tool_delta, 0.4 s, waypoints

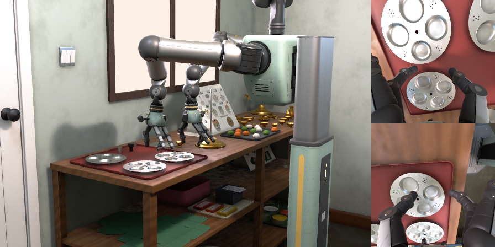R 28 447 2079, 1 100 0, 83 -1 -56, 65, tips 0 -43 145, 23 103 129, 0 40 146, -23 103 129. L -140 445 1981, -9 99 -8, -66 0 75, 64, tips 0 42 145, 23 -103 129, 0 -40 147, -23 -102 129. Base. Camera 532, 0 17 98, 100 0 0

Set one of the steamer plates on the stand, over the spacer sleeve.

R500500500500500500499t500500500i500500500m500500500r500500500 L500500500500500500501t500501500i500500500m500500500r500499500 B498602501
